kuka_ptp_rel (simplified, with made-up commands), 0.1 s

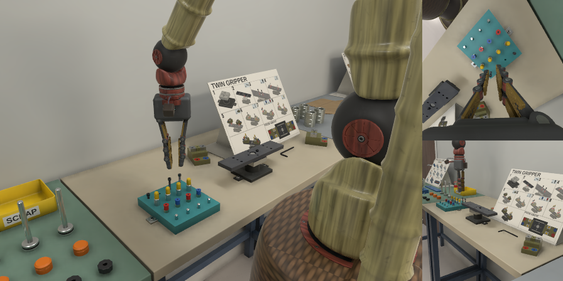R joints 8 5 36 101 -1 37 43, 516 -69 124, 0 -2 -100, 77 64 -1, 18. Torso joints 262. Camera -35 507 504, 55 -74 -38, -80 -60 1

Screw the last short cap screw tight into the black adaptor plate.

PTP_REL {A1 -2.19, A2 1.06, A3 0.13, A4 -0.85, A5 0.01, A6 -0.33, A7 -4.26}
